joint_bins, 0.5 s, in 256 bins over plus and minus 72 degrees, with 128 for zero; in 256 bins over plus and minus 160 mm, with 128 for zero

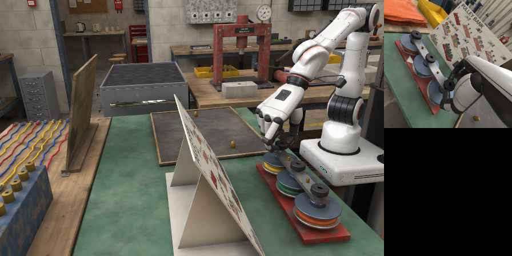R joints -37 -7 116 -20 41 5, 480 316 93, -1 -1 -100, 89 46 -1, 18, tips 24 39 154, 24 94 156, 9 64 89, -15 61 79, -31 59 72. Torso joints 347. Base. Camera 854 1090 501, -12 -92 -37, -99 14 -3

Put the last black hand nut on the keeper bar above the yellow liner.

113 133 123 77 156 203 6 127 125 129 127 130 129 128 128 128 128 128 128 128 128 128 128 128 128 128
